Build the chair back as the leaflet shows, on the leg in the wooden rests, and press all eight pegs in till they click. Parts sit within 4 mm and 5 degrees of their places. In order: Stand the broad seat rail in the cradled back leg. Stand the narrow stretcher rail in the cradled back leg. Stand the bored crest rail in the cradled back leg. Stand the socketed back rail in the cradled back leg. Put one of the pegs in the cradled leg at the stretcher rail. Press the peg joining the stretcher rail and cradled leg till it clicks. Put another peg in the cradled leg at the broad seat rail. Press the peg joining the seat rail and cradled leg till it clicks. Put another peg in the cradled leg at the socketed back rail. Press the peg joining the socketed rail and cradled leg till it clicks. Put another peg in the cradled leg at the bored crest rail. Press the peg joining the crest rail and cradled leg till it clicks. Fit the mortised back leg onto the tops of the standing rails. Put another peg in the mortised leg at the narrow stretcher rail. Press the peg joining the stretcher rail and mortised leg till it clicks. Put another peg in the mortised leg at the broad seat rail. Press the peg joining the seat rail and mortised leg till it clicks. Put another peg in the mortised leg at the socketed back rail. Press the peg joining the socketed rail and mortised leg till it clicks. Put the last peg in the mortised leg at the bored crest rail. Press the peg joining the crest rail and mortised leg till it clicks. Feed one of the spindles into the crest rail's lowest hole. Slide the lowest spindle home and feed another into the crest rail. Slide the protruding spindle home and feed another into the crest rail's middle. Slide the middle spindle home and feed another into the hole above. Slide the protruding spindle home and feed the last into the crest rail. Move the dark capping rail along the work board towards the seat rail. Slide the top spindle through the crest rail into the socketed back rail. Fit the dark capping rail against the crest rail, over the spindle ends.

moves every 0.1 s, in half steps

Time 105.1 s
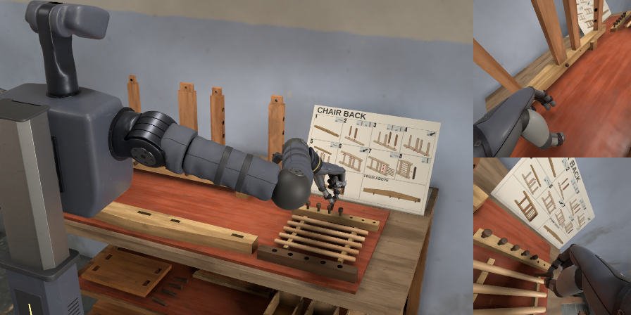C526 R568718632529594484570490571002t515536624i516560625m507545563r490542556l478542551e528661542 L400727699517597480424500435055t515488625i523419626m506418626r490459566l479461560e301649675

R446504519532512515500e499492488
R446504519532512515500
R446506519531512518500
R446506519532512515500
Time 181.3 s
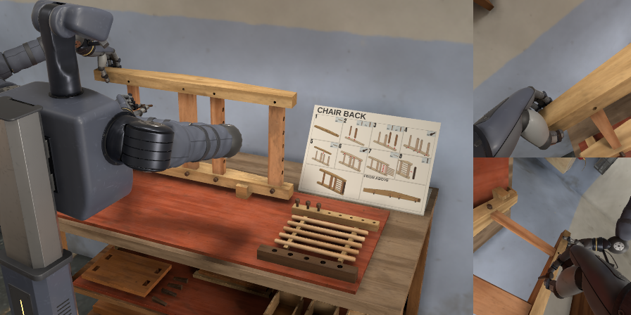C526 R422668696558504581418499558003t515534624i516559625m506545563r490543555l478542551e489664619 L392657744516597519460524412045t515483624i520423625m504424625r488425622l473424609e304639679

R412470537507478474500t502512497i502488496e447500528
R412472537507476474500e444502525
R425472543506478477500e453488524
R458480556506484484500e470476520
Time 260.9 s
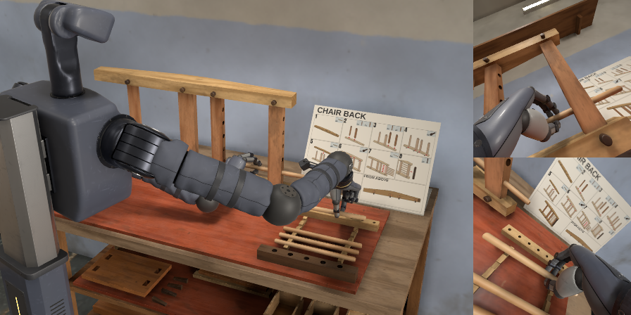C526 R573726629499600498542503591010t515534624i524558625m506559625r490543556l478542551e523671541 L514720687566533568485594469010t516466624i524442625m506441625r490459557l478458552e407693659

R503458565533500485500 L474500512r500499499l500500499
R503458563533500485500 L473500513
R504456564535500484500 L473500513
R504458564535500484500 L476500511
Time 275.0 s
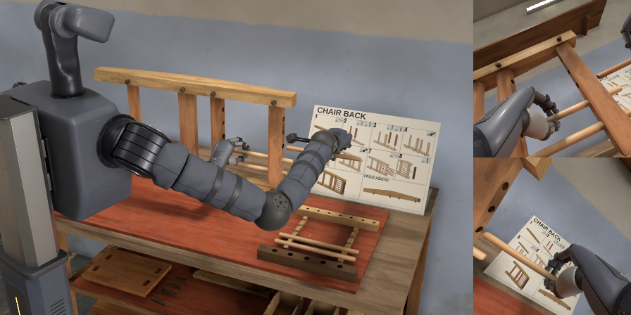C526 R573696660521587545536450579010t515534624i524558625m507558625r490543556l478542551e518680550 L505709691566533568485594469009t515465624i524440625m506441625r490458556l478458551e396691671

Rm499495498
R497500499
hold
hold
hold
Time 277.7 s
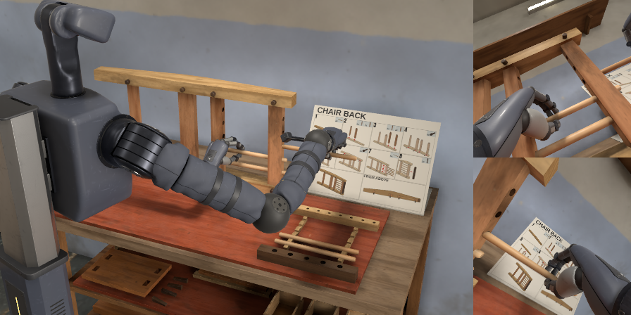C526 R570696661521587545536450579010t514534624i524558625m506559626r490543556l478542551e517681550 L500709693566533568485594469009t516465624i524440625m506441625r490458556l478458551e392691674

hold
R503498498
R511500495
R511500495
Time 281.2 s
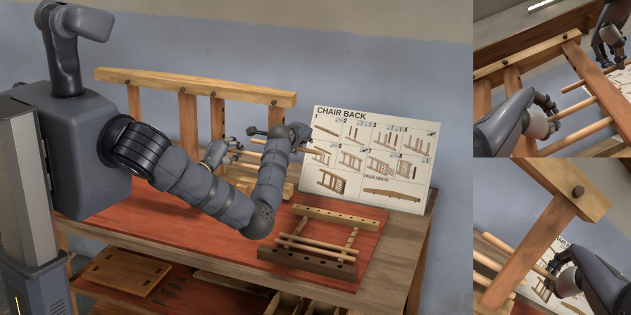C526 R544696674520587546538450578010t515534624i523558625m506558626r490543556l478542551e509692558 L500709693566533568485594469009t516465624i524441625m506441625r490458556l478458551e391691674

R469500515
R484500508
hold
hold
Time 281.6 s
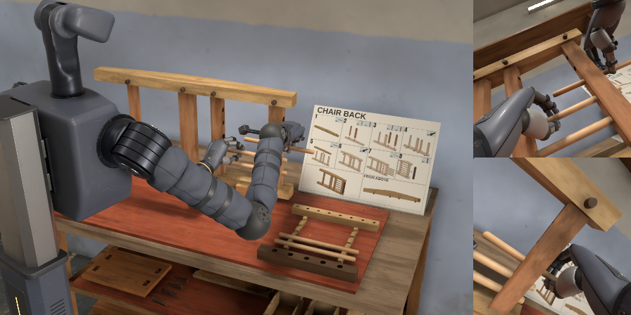C526 R540696676520587546538450578010t515534624i523558625m506558626r490543556l478542551e507693560 L500709693566533568485594469009t516465624i524441625m506441625r490458556l478458551e391691674

Rt502509497i500496499m500496498 Lt499493498i499505498m500504498
Rt501503499i500499499m500499499 Lt500498499i500502499m500501499
Rt500499500i500501500m500501500 Lt500501500i500499500m500499500
Rt500498500i499502500m500502500 Lt500502500i500498500m500498500
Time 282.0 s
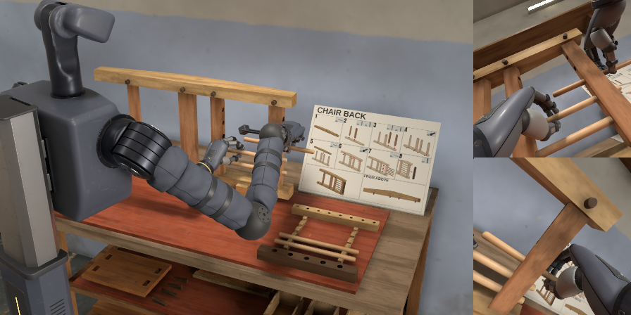C526 R540696676520587546538450578012t515532624i523559625m507559626r490543556l478542551e507693560 L500709693566533568485594469012t516466624i524440625m507440625r490458556l478458551e391691674

Rt500497500i500503500m500503500 Lt500503500i500497500m500497500
Rt500496500i500504500m500504500 Lt500504500i500496500m500496500
Rt500496500i500505500m500506500r500500503l500499504 Li500497500r500500501l500500501
Rt500498500i500504500r500499504l500499503 Lr500500503l500502503
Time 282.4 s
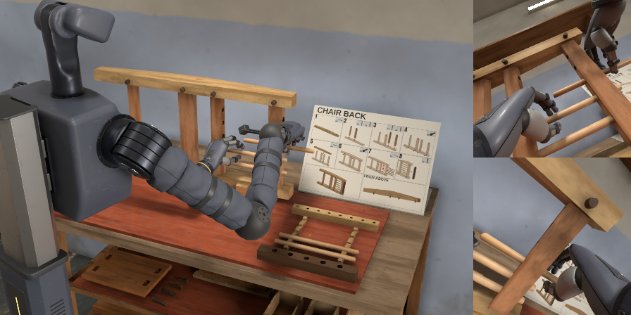C526 R540697676520587546538450578021t514528624i523564625m507564626r490543557l478541552e507693560 L500709693566533568485594469019t515470624i524436625m507436625r490458557l478458552e391691674

Rm500502499r500498507l501498506 Lr500501503l501503504
Rr500499504l500500503 Lr500502507l500501504
R499496498r500501504l500500503 L498498497l500500502
R498482487r500500502l500500502 L488492486r500500504l500500502
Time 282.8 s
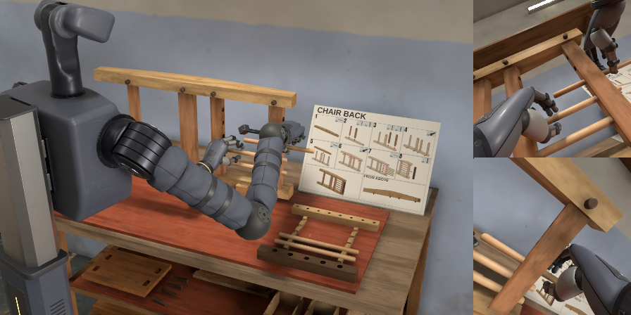C526 R540696675520587546538450578022t514528624i523565625m507565625r490542563l478540557e507693560 L500709693566533568485594469020t515470624i524436625m507436625r490460563l478460556e391691674

R503472472498500501500r500500502 L481486474r500500502
R512490449491500504500e526480459 L498474465r500500502l500500502e504498502
R523516430483498507500r500499501l501500501 L524464460e529492493
R532536421478498510500r500499501 L552456458l500500502e548490482
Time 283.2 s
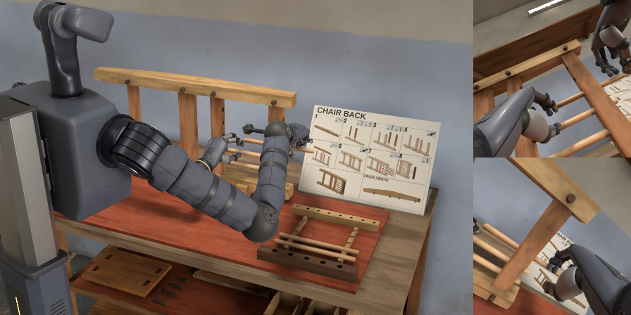C526 R543696663517591538539458582022t514528624i523565625m507565625r490541565l479540558e512689551 L502702685566533568485594469020t515470624i524436625m507436625r490460566l478460558e392691674

R534542417476500511500 L566454461e559488473
R531542417478500510500r500500501l500499501 L564460470e558486471
R530542418478500510500r500500501 L553468479l501501501e550486474
R530542418476498511500 L538484496e537488483
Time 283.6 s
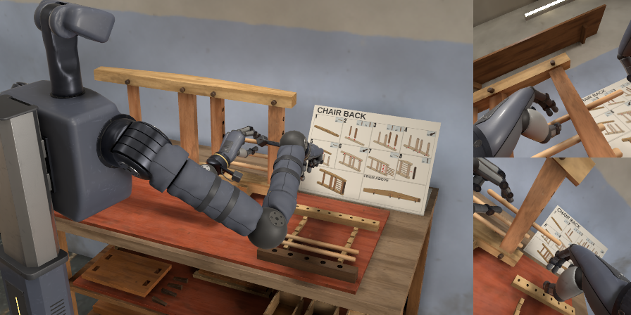C526 R550706644510597522542476588022t514528624i523565625m507565625r490540566l479539560e515684538 L515694679566533568485594469020t515470624i524436625m507436625r490460566l478461559e404688668

R531542417476498511500 L524498508
R532544419476500511500 L511504509
R530544418476500511500 L503502505
R530542418478500510500
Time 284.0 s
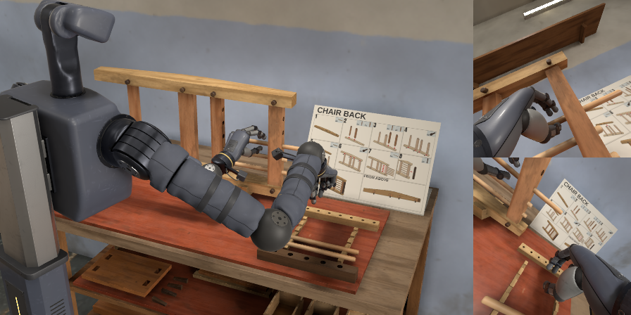C526 R556715625501600504543495590022t514528624i523565625m507565625r490540566l479539560e517679528 L517695681566533568485594469020t515470624i524436625m507436625r490460566l479461560e407687667

R530544418478500510500
R532544419478498510500 L500500500
R531548424478498510500
R524558446481500508500
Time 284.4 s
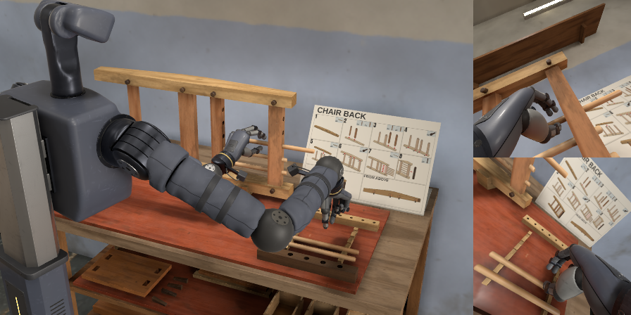C526 R563726607494599488542513590022t514528624i523565625m507565625r490540566l479539560e517675522 L517695681566533568485594469020t515470624i524436625m507436625r490460566l479461560e407687667

R517564472488500503500
R512552492494500502500
R506534501
R501518504
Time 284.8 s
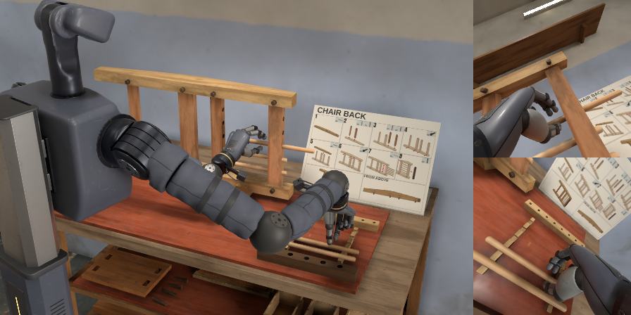C526 R565736605492598484541518589022t514528624i523565625m507565625r490540566l479539560e516678525 L517695681566533568485594469020t515470624i524436625m507436625r490460566l479461560e407687667

R499506503
hold
R500500500
hold
R500500500
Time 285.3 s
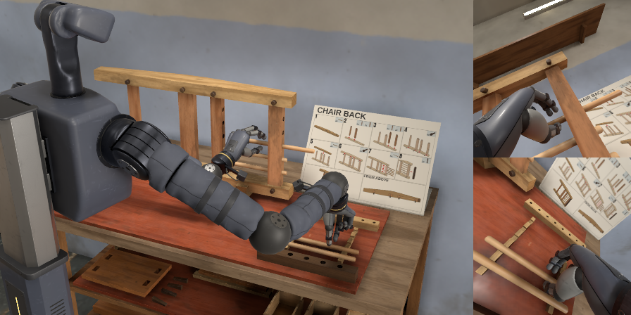C526 R565737605492598484541517589022t514528624i523565625m507565625r490540566l479539560e516679525 L517695681566533568485594469020t515470624i524436625m507436625r490460566l479461560e407687667

hold
hold
R500510500 L504502502
R500520500 L507506507
R499524498 L509508511
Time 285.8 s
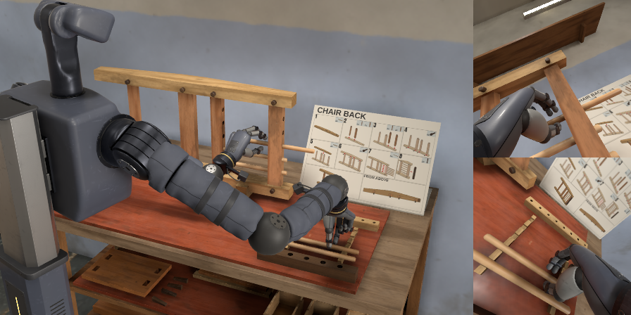C526 R565739605492598484541518589022t514528624i523565625m507565625r490540566l479539560e515680526 L518696682565533568485594469020t515470624i524436625m507436625r490460566l479461560e408687666

R500520500t501504500i500496500m500496500 L511506509
R500512500t501505500 L510504508
Ri500496500m500495500 L507502507
Rt500504500i500495500m500495500 L503502505
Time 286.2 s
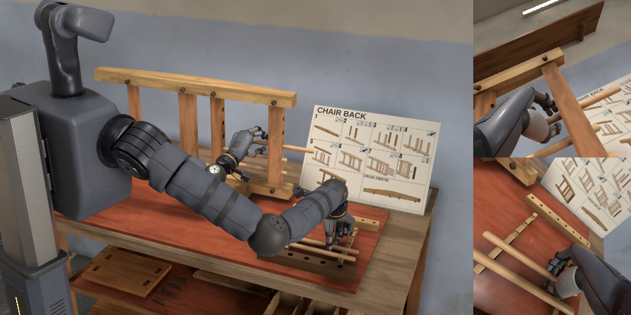C526 R565742605492598484541517589014t515533624i523561625m507561625r490540566l479539560e515681526 L520697683566533568485594469020t515470624i524436625m507436625r490460566l479461560e409686665

Rt500504500m500495500
Rt500499500i500495500m500498500
Rt500504498i500499499 L500500500t500496500i500504500m500504500
Rt501509497i500498499m499497498r500500498l500501498 Lm500505500
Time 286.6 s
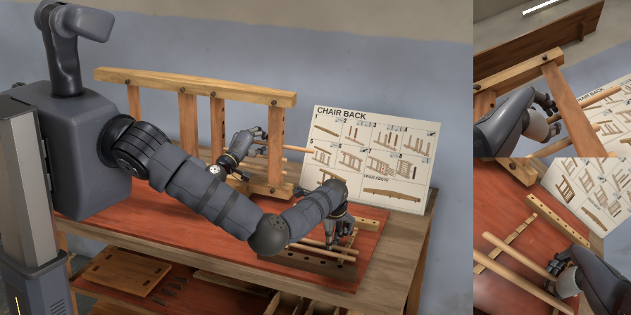C526 R565742605492598484541517589012t515533624i524559625m507559626r490540566l479539560e515681526 L520697684566533568485594469017t516469624i524437625m507437625r490460566l479461560e409686665

Rt501513496i499497498m499496497r500500497l501500497 Lt499496500i500505500m500505500
Rt501511497i499496498l501501497 Lt499496500i500505500m500505500
Ri499495498m500495498r500500497l501501497 Lt500496500i500505500m500502500
Rr500500497 Lt500497499i499501499m500502499
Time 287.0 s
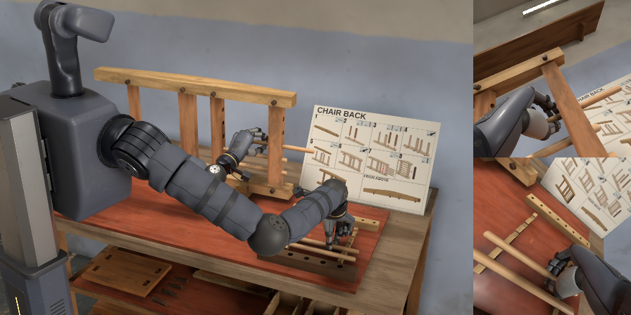C526 R565742605492598484541517589010t515535624i523559625m506559625r490540562l479540556e515681526 L520697684566533568485594469011t515467625i524441626m507441626r490460566l479461560e409686665

Rl500500498 Lt501493498i499502499m499503498r500500498l500499498
Rr500500497l500500498 Lt501489496i499504498m499505497r500500497l501500497
Lt501493498i499503499m499503498
Rr500501497l500501498 Lt501493498i499504499m500505499r500500497l501500497
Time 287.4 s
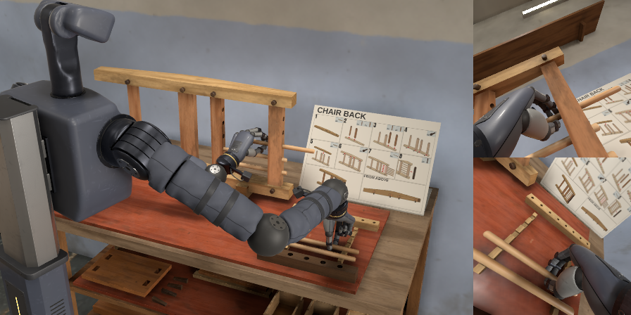C526 R565742605492598484541517589010t515534624i523559625m506559625r490540559l479540554e515681526 L520697684566533568485594469010t515465624i524440625m506441625r490460563l479461557e409686665

Lr500500497
Ll500500498
Rr499501498l500501498 Lm500504498r500500497l500500498
R500496500 L498498501
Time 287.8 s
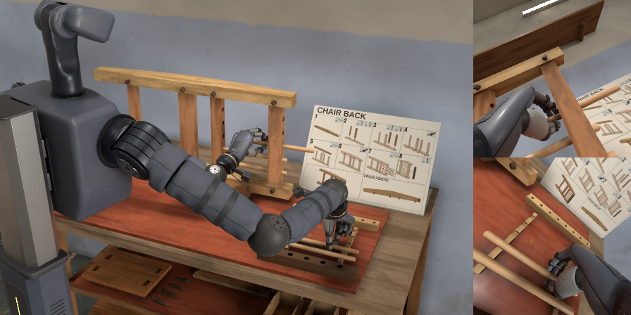C526 R565742605492598484541517589010t515534624i523559625m506559625r490542557l478541552e515681526 L520697684566533568485594469010t515466624i523441625m506441626r490460560l479461554e409686665

R500478500 L491498504t500493498r500499497l500499498
R499460503 L484500508
R500450507503500498500 L479500512
R501446516508500497500 L476498511
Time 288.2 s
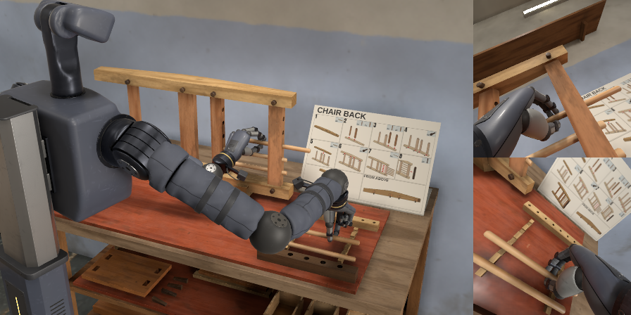C526 R565733606494599486542515590010t515534624i523559625m506559625r490542556l478542551e516678525 L517697685566533568485594469010t515466624i523441625m507441626r490459558l479460552e407687667

R505442533517500493500 L474498512r499499499l500499499
R510440551526500488500 L474500512
R511440560531500485500 L473500513
R510438565533500485500 L473500513e479498519
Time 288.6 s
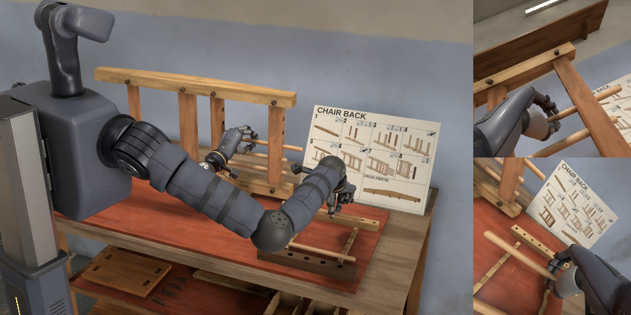C526 R568720618503600506542494591010t515534624i523559625m506559625r490542556l478542551e516678525 L511697688566533568485594469010t515466624i523441625m507441626r490458557l478459552e401688671

R510438565533500485500 L474500512e479496519
R513438566533500485500 L476498511
R511440567533500485500 L476500511
R513438566535500484500 L481500511
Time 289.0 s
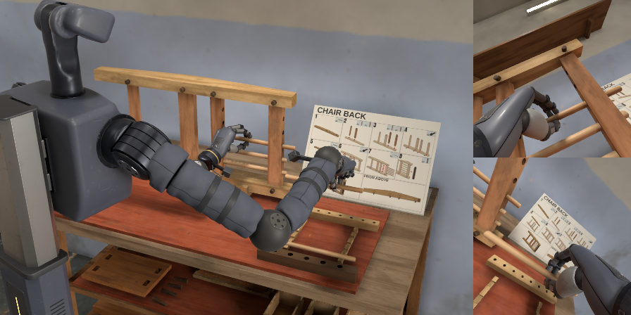C526 R571706634514594530540467586010t515534624i523559625m506559625r490542556l478542551e516680530 L506697691566533568485594469010t515466624i523441625m507441626r490458557l478459552e396687675

R511440567535500484500 L488500508
R513440566535500484500
R513440566533500485500
R512444564533500485500
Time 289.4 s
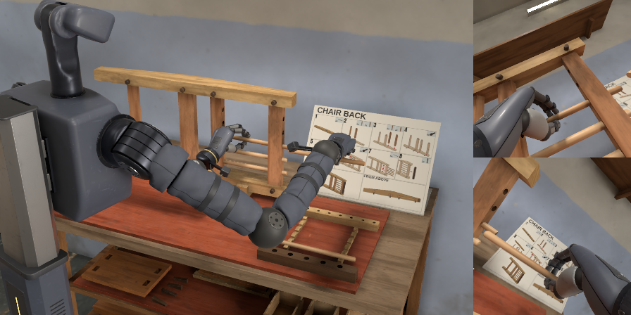C526 R574692650524581553534442574010t515534624i523559625m506559625r490542556l478542551e515684538 L505697691566533568485594469010t515466624i523441625m507441626r490458557l478459552e395687676

R507452558529500486500
R502462547522500490500
R492476532514500493500
R483490518
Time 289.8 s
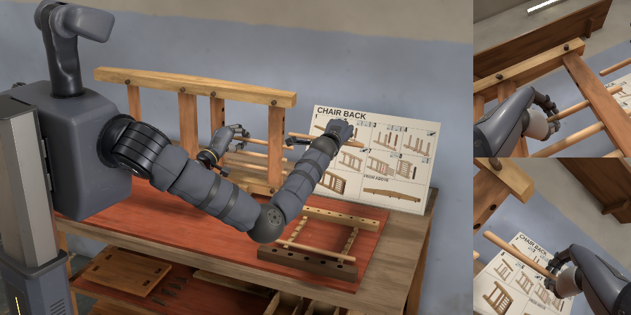C526 R574685659530571564529430565010t515534624i523559625m506559625r490542556l478542551e514686546 L505697691566533568485594469010t515466624i523441625m507441626r490458557l478459552e395687676

R484498508
hold
hold
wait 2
R493500504 L497500499
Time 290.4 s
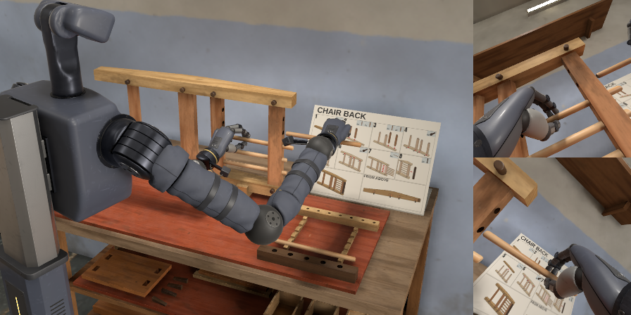C526 R573685660530571564529429565010t515534624i523559625m506559625r490542556l478542551e513687547 L505697691566533568485594469010t515466624i523441625m507441626r490458557l478459552e395687676

R486500507 L494500499
R486500507
R487498506
R489500505
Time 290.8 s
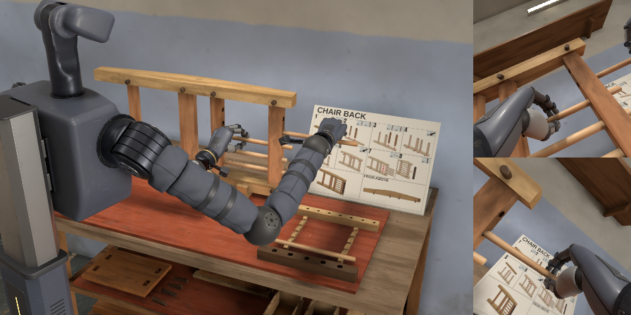C526 R570685661530571564529429565010t515534624i523559625m506559625r490542556l478542551e512689548 L504697691566533568485594469010t515466624i523441625m507441626r490458557l478459552e394687676

R492500503
R494500502
hold
hold
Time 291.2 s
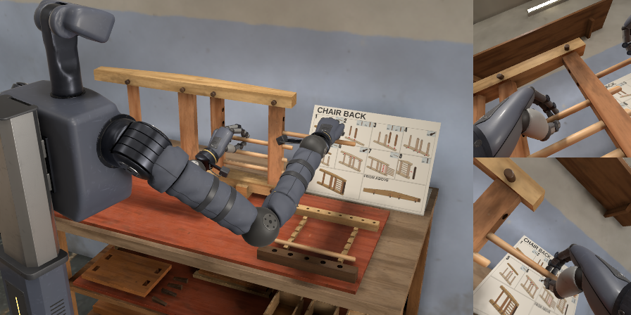C526 R569685662530571564529430565010t515534624i523559625m506559625r490542556l478542551e511690548 L504697691566533568485594469010t515466624i523441625m507441626r490458557l478459552e394687676

hold
R489500505501500502500 L496500501
R477502513 L491502504
R468502517 L487502506
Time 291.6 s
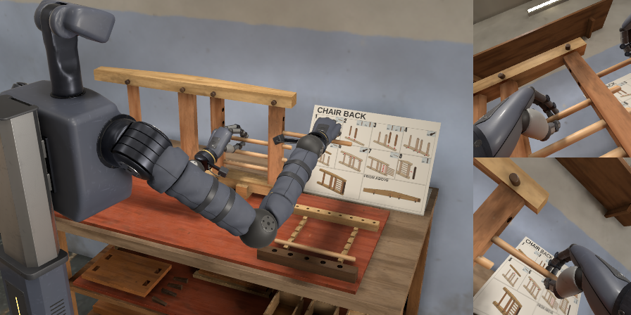C526 R566685664529571564530429564010t515534624i523559625m506559625r490542556l478542551e510691549 L503697692566533568485594469010t515466624i523441625m507441626r490458557l478459552e393688676

R462498518 L486500507
R457498519 L486500507
R457500519 L487500506
R451500523 L492500503
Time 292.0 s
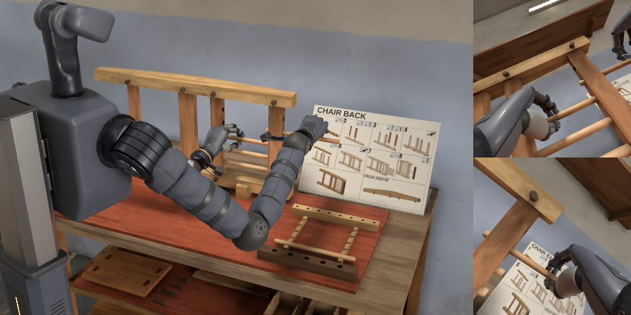C526 R556685668529571564530429564010t515534624i523559625m506559625r490542556l478542551e505696553 L500697693566533568485594469010t515466624i523441625m507441626r490458557l478459552e390688678

R441500527 L497500502
R438500527 L498500501
R443500526
R452500522
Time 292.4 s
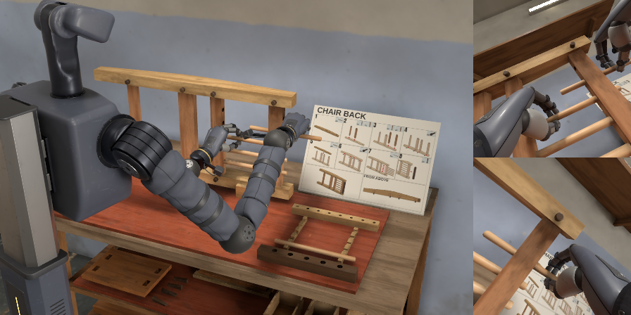C526 R544685674529571564530429564010t515534624i523559625m506559625r490542556l478542551e498702559 L500697693566533568485594469010t515466624i523441625m507441626r490458557l478459552e390688678

R463500517
R479498509
hold
R500500500
hold
